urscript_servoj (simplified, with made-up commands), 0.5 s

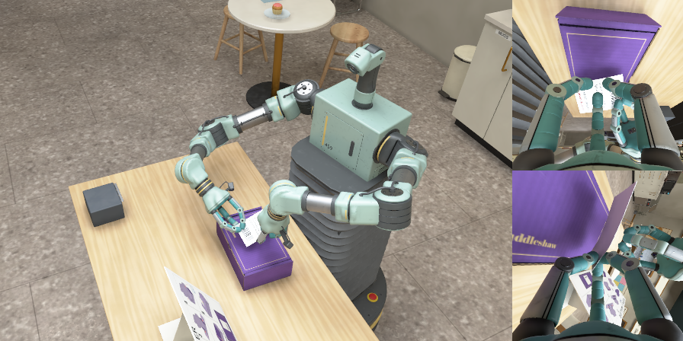R joints 63 32 -57 85 -90 87 115, 515 -27 944, -18 83 -52, 24 55 80, 0, tips 0 -7 147, 5 5 146, -8 5 145. L joints 111 29 -112 101 -81 72 58, 479 60 963, -7 -30 -95, 95 26 -15, 18, tips 0 17 147, 15 -8 146, -14 -8 147. Torso joints 317. Base. Camera 1201 770 2127, -51 -54 -67, -75 66 4
right: servoj([1.1037, 0.5596, -0.9896, 1.4864, -1.5755, 1.5172, 2.0105])
right: rq_move(255)
right: set_thumb([0.000, -0.007, 0.147])
right: set_index([0.005, 0.005, 0.146])
right: set_middle([-0.008, 0.005, 0.145])
left: servoj([1.9402, 0.5023, -1.9617, 1.7590, -1.4222, 1.2604, 1.0102])
left: rq_move(223)
left: set_thumb([0.000, 0.017, 0.147])
left: set_index([0.015, -0.008, 0.146])
left: set_middle([-0.014, -0.008, 0.147])
set_torso([0.317])
set_base([0.000, 0.000, 0.0000])

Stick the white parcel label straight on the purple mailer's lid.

right: servoj([1.0405, 0.5642, -1.0059, 1.4561, -1.5763, 1.4875, 1.9375])
right: set_thumb([0.000, 0.005, 0.140])
right: set_index([0.002, -0.004, 0.142])
right: set_middle([-0.006, -0.001, 0.142])
left: servoj([1.9380, 0.4994, -1.9617, 1.7504, -1.4211, 1.2625, 1.0037])
left: set_index([0.015, -0.009, 0.146])
left: set_middle([-0.015, -0.008, 0.147])
set_base([0.000, 0.000, -0.0005])
